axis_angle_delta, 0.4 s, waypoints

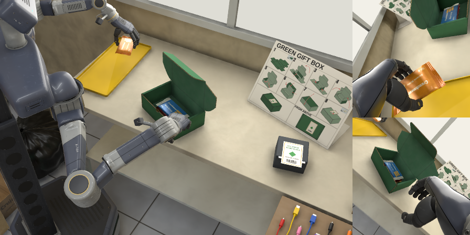R 397 -384 166, 17 12 -98, 80 56 21, 47, tips 15 16 124, 21 78 125, 4 78 125, -13 78 121, -28 80 109. L 565 234 145, 0 0 -100, -69 72 0, 67, tips 15 -6 124, 21 -88 125, 4 -88 125, -13 -88 121, -28 -84 109. Base. Camera -214 -1194 1263, 43 56 -71, 80 -59 2

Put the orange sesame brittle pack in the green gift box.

right position: 0.0 0.0 0.0; gripper: 4.6; thumb: 0.0 0.1 0.0; index: 0.0 0.0 0.0; middle: 0.1 0.0 0.0; ring: 0.0 0.0 0.0; little: 0.0 -0.1 0.0
left position: -2.2 -9.3 0.0; rotation: -0.02 0.00 1.00 11.6; gripper: 5.2; thumb: -0.1 -1.6 -0.1; index: -0.1 0.9 0.0; middle: 0.0 0.4 0.0; ring: 0.1 0.3 0.0; little: 0.0 -0.1 0.0
base: 0.0 0.0 0.0
